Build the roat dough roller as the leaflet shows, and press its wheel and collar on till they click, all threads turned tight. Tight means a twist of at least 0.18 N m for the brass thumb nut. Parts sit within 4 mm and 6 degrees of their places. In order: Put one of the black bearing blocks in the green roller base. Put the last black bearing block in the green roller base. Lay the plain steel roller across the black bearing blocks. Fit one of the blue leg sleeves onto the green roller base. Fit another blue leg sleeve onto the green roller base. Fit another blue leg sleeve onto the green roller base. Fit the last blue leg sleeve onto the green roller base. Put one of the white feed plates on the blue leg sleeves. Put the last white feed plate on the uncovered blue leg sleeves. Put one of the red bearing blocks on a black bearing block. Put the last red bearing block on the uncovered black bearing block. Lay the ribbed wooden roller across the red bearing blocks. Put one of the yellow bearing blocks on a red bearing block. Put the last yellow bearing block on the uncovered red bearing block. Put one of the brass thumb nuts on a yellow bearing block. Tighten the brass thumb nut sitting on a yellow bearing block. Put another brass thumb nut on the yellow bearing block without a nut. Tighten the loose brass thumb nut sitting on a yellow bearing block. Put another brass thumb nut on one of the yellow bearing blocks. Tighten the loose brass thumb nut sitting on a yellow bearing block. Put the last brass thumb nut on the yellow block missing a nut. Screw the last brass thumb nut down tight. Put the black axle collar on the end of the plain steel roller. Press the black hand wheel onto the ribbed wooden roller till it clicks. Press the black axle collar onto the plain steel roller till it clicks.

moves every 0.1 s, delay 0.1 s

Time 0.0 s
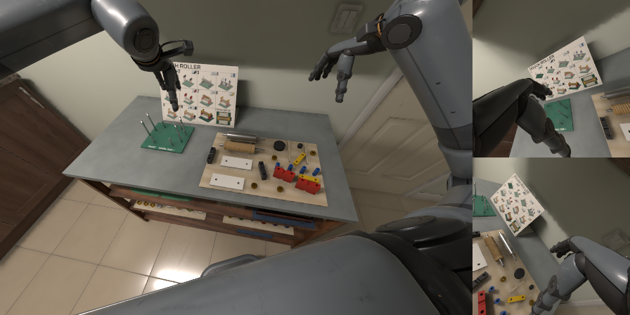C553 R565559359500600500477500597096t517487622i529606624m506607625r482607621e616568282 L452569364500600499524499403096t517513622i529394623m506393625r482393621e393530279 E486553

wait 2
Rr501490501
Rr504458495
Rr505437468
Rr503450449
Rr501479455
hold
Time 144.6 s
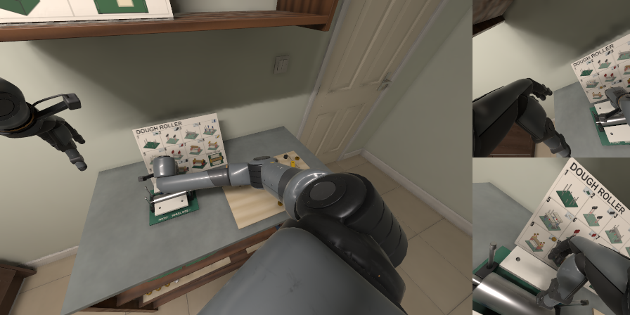C545 R422653368497600499469500595068t516501623i527586625m506586625r487540566e522596331 L397572326500600499566499425096t517513622i529394623m506393625r482393621e384533223 E459545

R500461500
R500473500
R500485500
hold
hold
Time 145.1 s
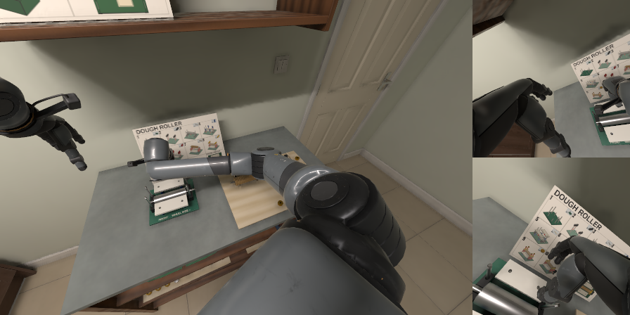C545 R422635368497600499469500595062t517508624i527586625m506586625r487540566e523592335 L397572326500600499566499425096t517513622i529394623m506393625r482393621e384533223 E459545

R500500500
hold
B500500497
B500500488
B500500473
R502500502 L502500502 B500500458
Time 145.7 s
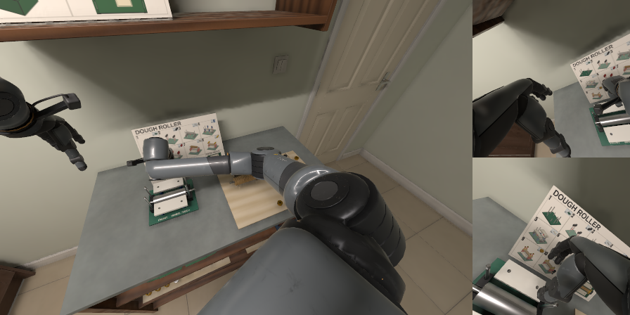C545 R422635368497600499469500595061t517508624i527586625m506586625r487540566e523592335 L397572326500600499566499425096t517513622i529394623m506393625r482393621e384533223 E459545

B500500446
B500500437
R502500501 L502499501 B500500431
B500500427
B500500425
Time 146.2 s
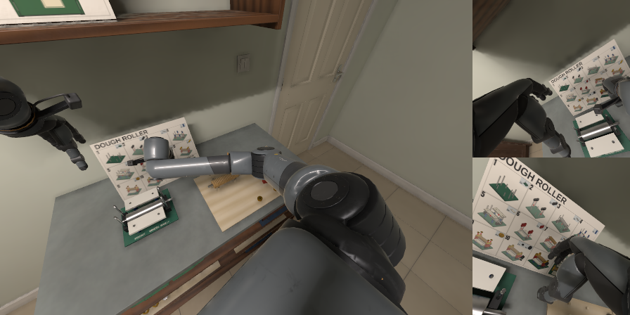C546 R423635369497600499469500595061t517508624i527586625m506586625r487540566e523591334 L397572326500600499566499425096t517513622i529394623m506393625r482393621e384533223 E459545

B500500426
B500500430
B500500436
B500500445
B500500457
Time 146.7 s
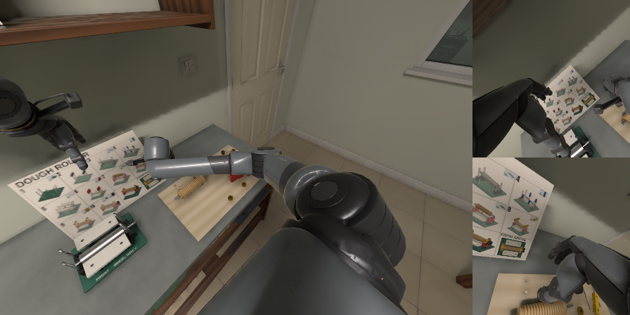C546 R423635369497600498469501595061t517508624i527586625m506586625r487540566e523592334 L397572326500600499566499425096t517513622i529394623m506393625r482393621e384532223 E459545

R499499498 L499500498 B500500470
R498499498500500500500 L498500498 B500500483
R497500498 L497500497
L498500498
hold
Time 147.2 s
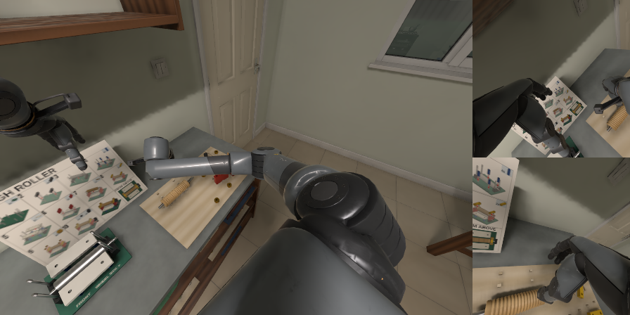C546 R422635368496600498469501595061t517508624i527586625m506586625r487540566e522592334 L397572326500600499566499425096t517513622i529394623m506393625r482393621e384532223 E459545

hold
hold
hold
E507500
E529502
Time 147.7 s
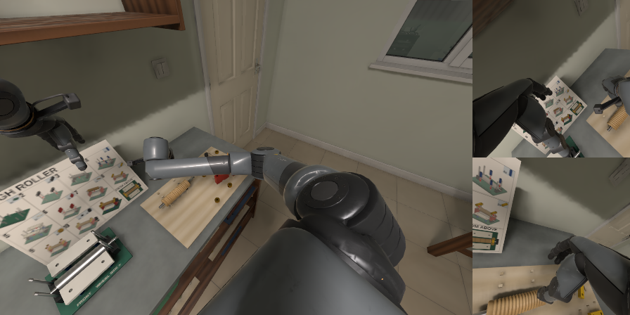C545 R422635368497600498469501595061t517508624i527586625m506586625r487540566e522592334 L397572326500600499566499425096t517513622i529394623m506393625r482393621e384533223 E459545

E561505
E590508
E605509
E601508
E577506
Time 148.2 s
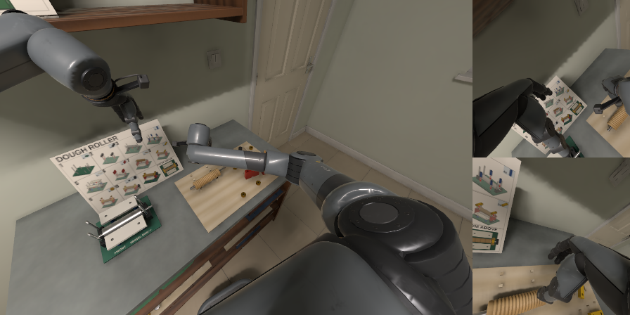C547 R470634386496600499501501600061t517508624i527586625m506586625r487540566e554591322 L433571354500600499539499408096t517513622i529394623m506393625r482393621e387532261 E477547

hold
hold
hold
hold
hold
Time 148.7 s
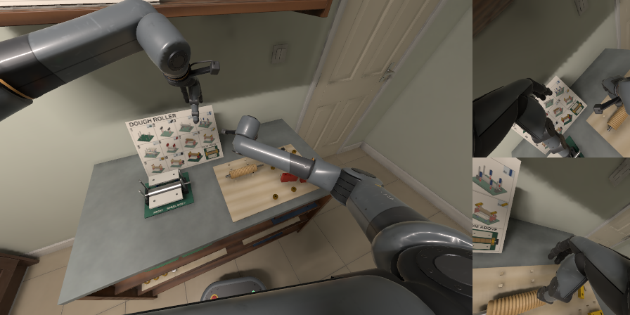C548 R512634389496600500527501596061t517508624i527586625m506586625r487540566e576591304 L467571368500600499513499401096t517513622i529394623m506393625r482393621e399532290 E493548

hold
hold
R506501498500499500500t500504500i500497500m500495500
R515503496500498500500t500510500i499491500m500489500
R529505493500497500500t500511500i499489500m500489500
R542508490500495500500t500509500i499494500m500495500
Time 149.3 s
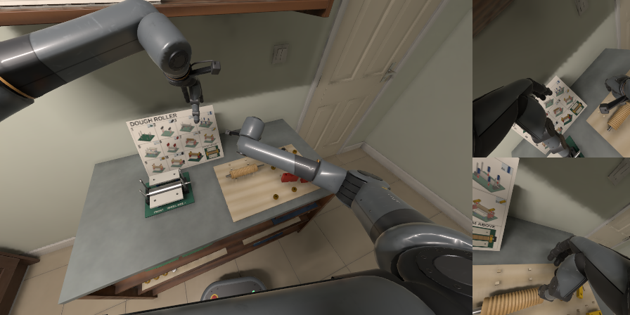C548 R517635388496600501526500597048t517514624i527580625m506578625r487540566e580591303 L468571368500600499513499401096t517513622i529394623m506393625r482393621e400532290 E493548

R551510487500493499500t500503500i500495500m500497500
R556511485500493499500t500498500i500498500e545490471
R557511485500493500500t501506499i500494499m500495499r500500499e544485469
R557511485500493499500t500502500i500499500m500499500r500501500
R557511486500493499500m500501500
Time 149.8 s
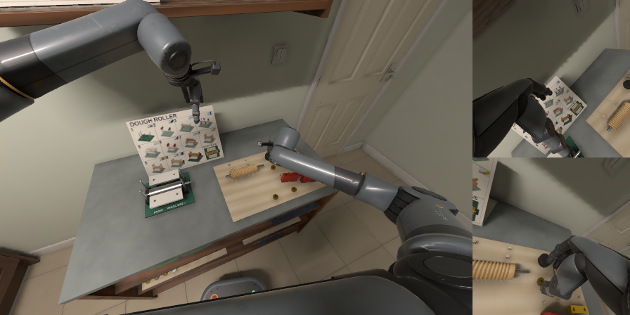C548 R545640380498600501513499599034t517521623i526571625m506571624r487540566e601588288 L467571368500600499513499401096t517513622i529394623m506393625r482393621e399532290 E493548

R557510486499493499500i500502500r500500501
R558511486499493500500
R557511486500493500500
R557511485500493499500
R555511486500493499500e516469481
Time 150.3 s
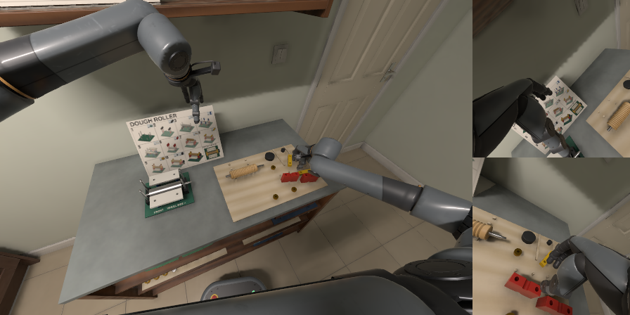C548 R577646373499600500499500600036t517521624i526573625m506573625r487540567e617576272 L467571368500600499513499401096t517513622i529394623m506393625r482393621e399532290 E493548

R548514488500494499500e510477488
R539517491500495499500
R522517494
R508514498500499500500
R501509499
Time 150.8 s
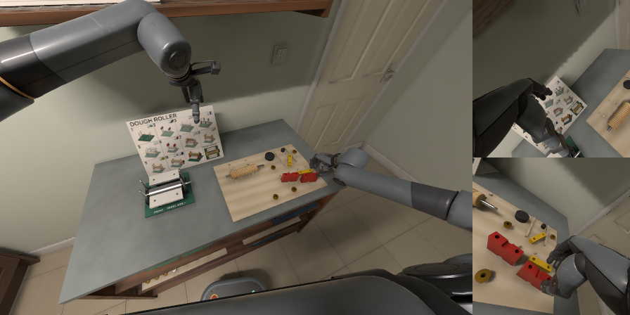C548 R596654368500600500490500600036t517521624i526573625m506573625r487540567e622567265 L467571368500600499513499401096t517513622i529394623m506393625r482393621e399532290 E493548

R500504500
hold
hold
hold
R500506501
R500512501
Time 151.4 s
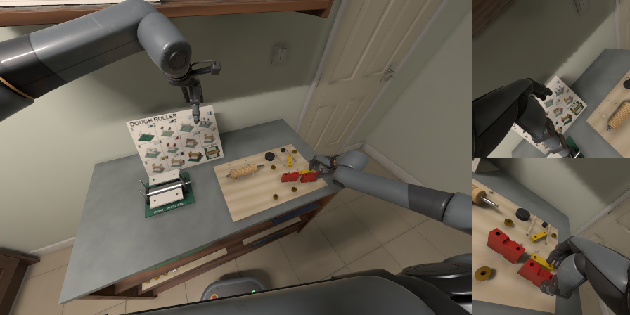C548 R597656367500600500490500599036t517521624i526573625m506573625r487540567e622569265 L468571368500600499513499401096t517513622i529394623m506393625r482393621e399532290 E493548

R500514500
R500514500
R500511500
R500507500
hold
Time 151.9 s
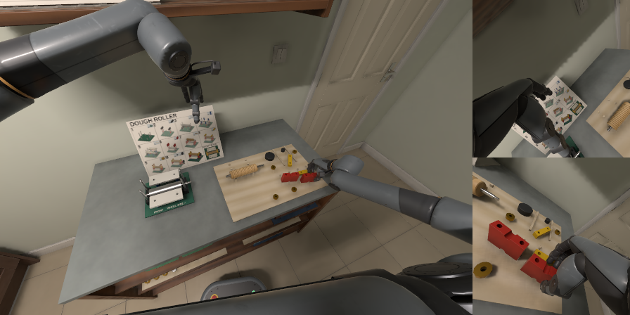C548 R597663368500600500490500600036t517521624i526573625m506573625r487540567e620574266 L468571368500600499513499401096t517513622i529394623m506393625r482393621e399532290 E493548

hold
hold
Rt500507500i499494500m500494500
Rt500512500i499489500m500489500
Rt500513500i499488500m500488500
Rt500503499i500498499m500499499
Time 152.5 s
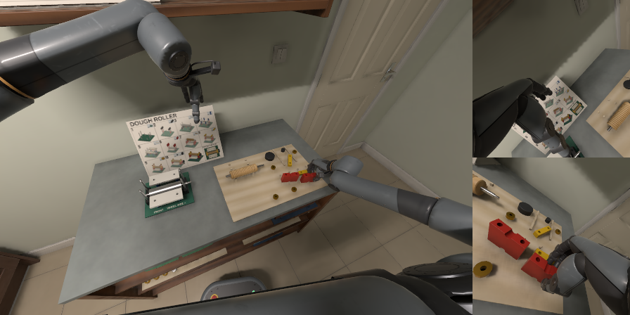C548 R597664368500600500490500600024t517527624i525567625m506568625r487540567e620575266 L468571368500600499513499401096t517513622i529394623m506393625r482393621e399532290 E493548

Rt501510497i500496499m500496498r500500498
Rt502520493i499491497m500492496r500500497
Rt503524491i499487496m500488495r500500497
Rr500500497
Rt503523491i499486495m500487495r500500497
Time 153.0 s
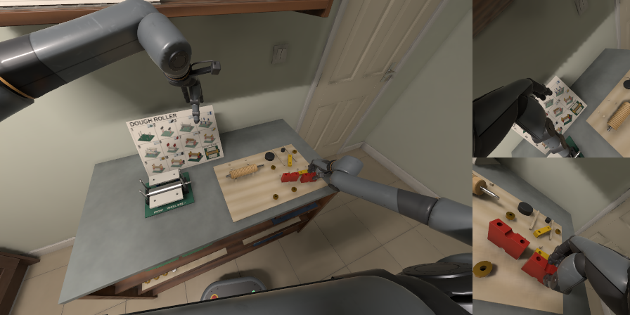C548 R597664368500600500490500600015t517533623i525564625m506564624r487540564e620575266 L468571368500600499513499401096t517513622i529394623m506393625r482393621e399532290 E493548

Rr500500497
Rm500488495r500500497
hold
Rr500501497
R500496500
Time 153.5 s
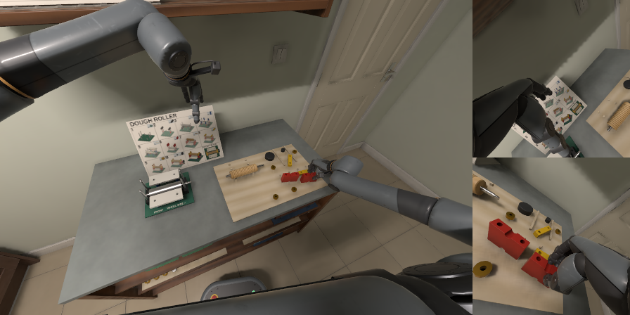C548 R597664368500600500490500600014t517533623i525563624m506563624r487540559e620575266 L468571368500600499513499401096t517513622i529394623m506393625r482393621e399532290 E493548

R500490500
R500478500r500501499
R500464499
R500454499
R499449499
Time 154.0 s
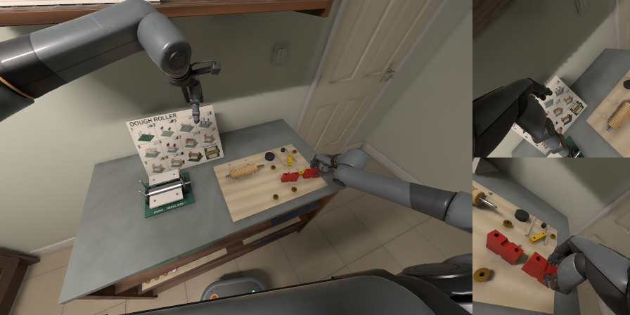C548 R597652368501600500490500600014t517533623i525563624m506563624r487542557e622568265 L467571368500600499513499401096t517513622i529394623m506393625r482393621e399532290 E493548

R499448500
R500451500
R500460500
R500473500
R500486500
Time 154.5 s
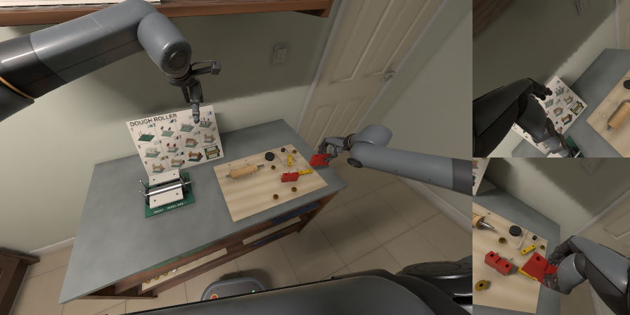C548 R596628368501600501490500599014t517533623i525563624m506563624r487542557e624548263 L468571368500600499513499401096t517513622i529394623m506393625r482393621e399532290 E493548

R500494500
hold
hold
hold
B500500503
B500500511
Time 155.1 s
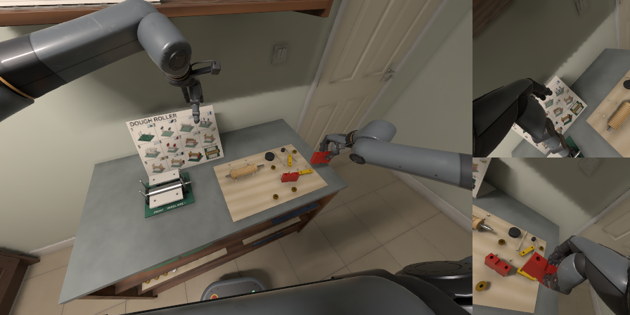C548 R596625368500600500490500599014t517533623i525563624m506563624r487542557e624545262 L468571368500600499513499401096t517513622i529394623m506393625r482393621e399532290 E493548

B500500523
R498500501 L498500500 B500500536
B500500546
L496500500 B500500555
R498499500 B500500563
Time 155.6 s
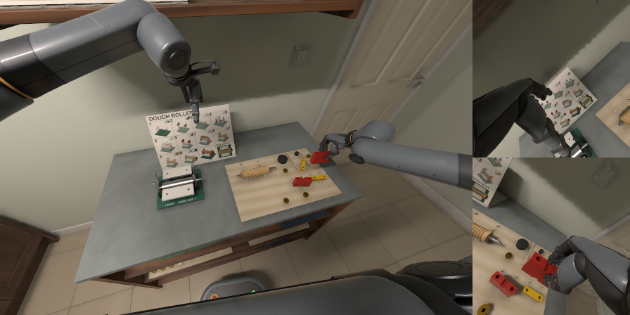C548 R596626368500600500490500599014t517533623i525563624m506563624r487542557e624545260 L467571368500600499513499401096t517513622i529394623m506393625r482393621e400532292 E493548

B500500569
B500500574
L499500499 B500500577
R499499500 B500500579
B500500579
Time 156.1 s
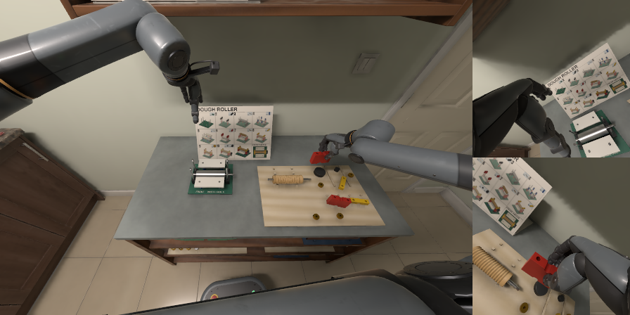C548 R596626368500600500490500599014t517533623i525563624m506563624r487542557e625545259 L467571368500600499513499401096t517513622i529394623m506393625r482393621e401532292 E493548

B500500577
B500500572
B500500565
B500500557
R501499499 L502499499 B500500549
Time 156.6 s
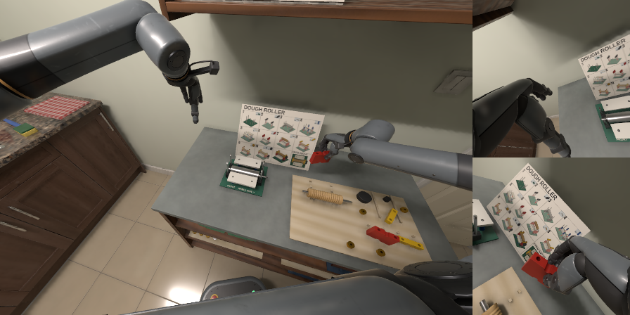C548 R596626368501600500490500599014t517533623i525563624m506563624r487542557e625546260 L467571368500600499513499401096t517513622i529394623m506393625r482393621e401532291 E493548

B500500539
R501500499 B500500528
R502500499 B500500516
R503500498 L502500500
hold
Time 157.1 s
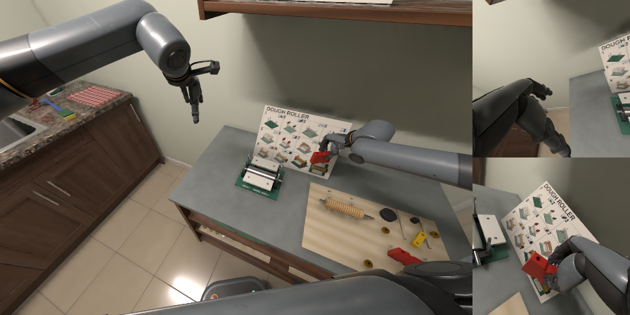C548 R596625368501600500490500599014t517533623i525563624m506563624r487542557e624545262 L467571368500600499513499401096t517513622i529394623m506393625r482393621e399532290 E493548

hold
hold
hold
hold
E496500
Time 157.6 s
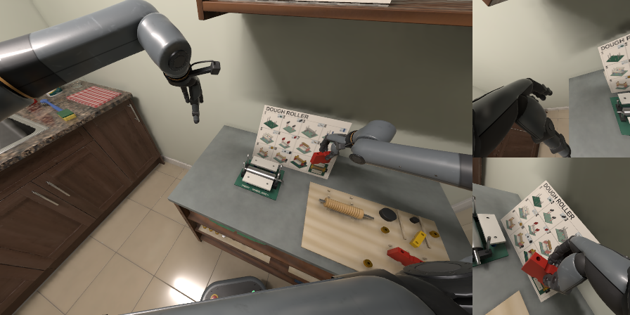C548 R597626368500600500490500599014t517533623i525563624m506563624r487542557e624545262 L467571368500600499513499401096t517513622i529394623m506393625r482393621e399532290 E493548

E477500
E446499
E413497
E387496
E376496
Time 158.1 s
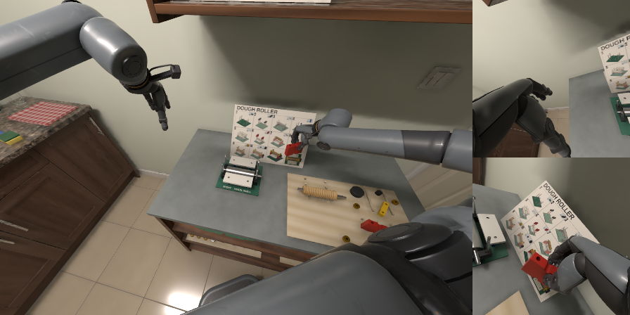C548 R561626387500600500466500594014t517533623i525563624m506563624r487542557e613545292 L435571356500600499537499407096t517513622i529394623m506393625r482393621e388532264 E479548

E382497
E405498
E440499
hold
hold
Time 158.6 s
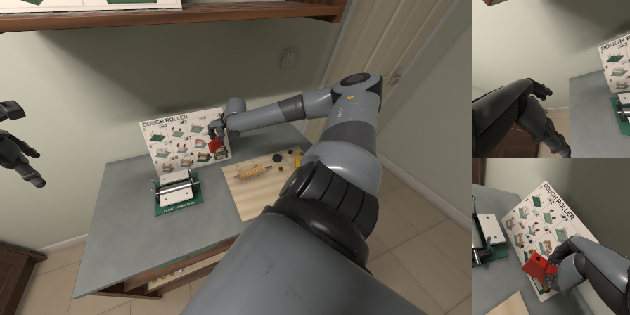C547 R474626397500600500423500564014t517533623i525563624m506563624r487542557e567545340 L382571307500600499578499438096t517513622i529394623m506393625r482393621e387532203 E449547

hold
hold
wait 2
R496500495500496500500
R491500489500490500500
R482499480500482500500
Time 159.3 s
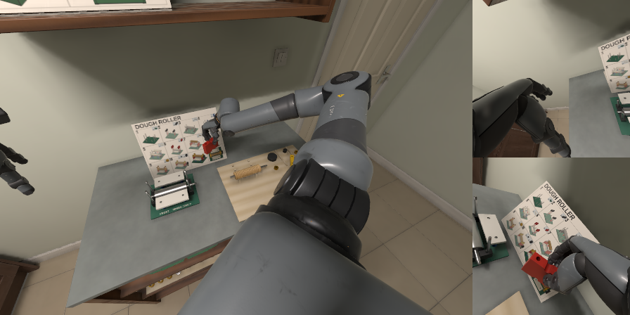C547 R470626395500600500420500561014t517533623i525563624m506563624r487542557e565546342 L380571304500600499580499440096t517513622i529394623m506393625r482393621e388532201 E447547

R475499473500475500500
R469499467500469500500
R466500464500466500500
R465500463500465500500
R465500463500466500500
